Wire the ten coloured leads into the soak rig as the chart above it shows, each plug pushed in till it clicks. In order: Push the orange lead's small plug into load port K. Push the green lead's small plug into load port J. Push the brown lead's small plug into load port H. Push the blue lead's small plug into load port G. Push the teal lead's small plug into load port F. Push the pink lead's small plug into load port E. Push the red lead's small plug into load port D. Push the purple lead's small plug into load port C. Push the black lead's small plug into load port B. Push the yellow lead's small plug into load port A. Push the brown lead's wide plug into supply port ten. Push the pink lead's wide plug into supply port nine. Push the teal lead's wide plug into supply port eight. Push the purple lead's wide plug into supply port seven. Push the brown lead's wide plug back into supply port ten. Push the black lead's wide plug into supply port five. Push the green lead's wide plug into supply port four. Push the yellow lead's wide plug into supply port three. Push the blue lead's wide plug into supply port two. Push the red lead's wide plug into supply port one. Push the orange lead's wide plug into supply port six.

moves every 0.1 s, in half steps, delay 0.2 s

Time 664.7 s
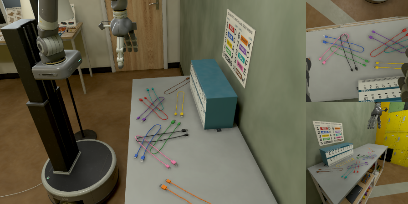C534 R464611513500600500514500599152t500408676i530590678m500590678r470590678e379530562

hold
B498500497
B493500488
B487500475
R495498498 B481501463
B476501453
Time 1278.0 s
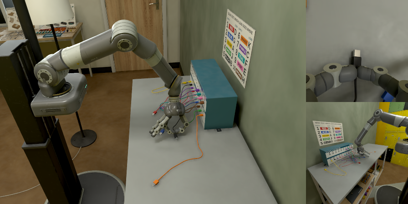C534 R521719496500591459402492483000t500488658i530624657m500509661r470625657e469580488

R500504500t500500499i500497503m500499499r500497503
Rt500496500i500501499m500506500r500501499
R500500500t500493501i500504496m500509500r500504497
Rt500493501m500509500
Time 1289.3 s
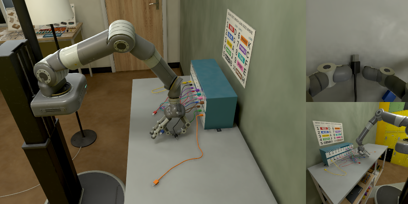C534 R521718495502595469401496484015t500480658i530624657m500518660r470625657e467578482

Ri500499501m500497499r500498502
Ri500495505r500496503
Ri500499500m500500501r500501499
Rm500501501
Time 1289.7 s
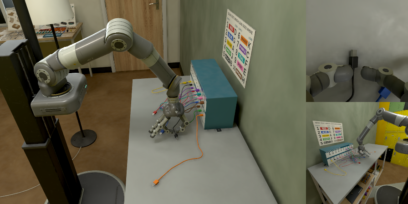C534 R520717496502596473402497483010t500482658i530624657m500516660r470623659e466575479

Ri500502498r500505496
R493504497500502500500i500503497r500504496
R489506496500504500500i500503497r500502498
R493508497i500505496
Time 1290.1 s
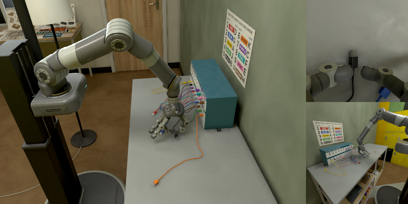C534 R519717496502596473401497483011t500482658i530621661m500516660r470623659e466576478

R502508500
R506508501i500505496
R509506502i500504496
R509506502i500502498
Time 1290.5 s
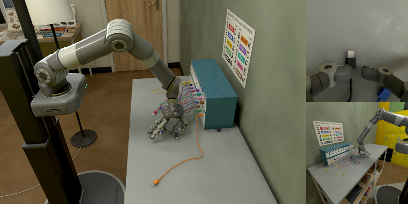C534 R519719496501596472401497485011t500482658i530622659m500516660r470624657e466576479

R509506502
R506506501
R506506501
hold
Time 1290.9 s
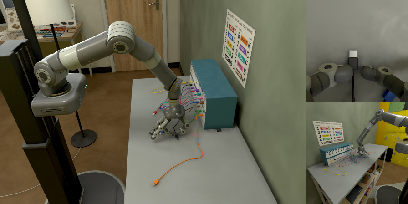C534 R521720496501596472401497485011t500482658i530625657m500516660r470624657e467578479

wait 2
R502502498
R503502495
R505502495t500499501
R505502497
